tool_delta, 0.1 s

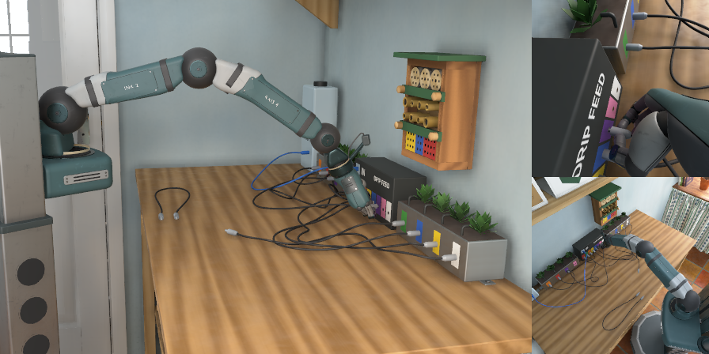R 288 445 1602, 53 59 61, 11 66 -74, 0, tips 15 37 105, 18 58 109, 6 45 63. Base. Camera 479, 0 22 97, 100 -2 0

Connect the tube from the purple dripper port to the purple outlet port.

R509494502501501499500t506524482i506474480m500500500 B500500500
